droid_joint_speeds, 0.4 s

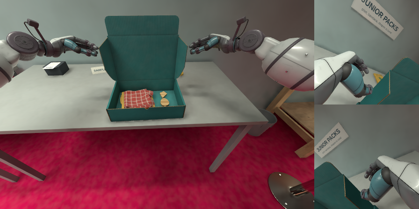R joints 104 60 -61 91 99 -32 54, 907 -260 275, 20 89 -42, 98 -21 2, 41, tips 21 27 153, 30 89 155, 5 89 155. L joints 110 59 -69 85 113 -31 40, 923 259 275, 15 -89 -42, -99 -15 -4, 41, tips 21 -27 153, 30 -89 154, 6 -89 155. Torso joints 336. Base. Head -5 42. Camera 247 -7 492, 74 -7 -67, -9 -100 0

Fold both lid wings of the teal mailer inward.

[0.03, -0.05, -0.04, 0.03, -0.13, 0.02, 0.14, 0.66, 0.000, 0.000, 0.000, 0.000, 0.000, 0.000, 0.000, 0.000, 0.000, 0.03, -0.03, -0.05, 0.05, -0.11, 0.05, 0.13, 0.65, 0.000, 0.000, 0.000, 0.000, 0.000, 0.000, 0.000, 0.000, 0.000, 0.000, 0.000, 0.000, 0.000, 0.00, 0.00]
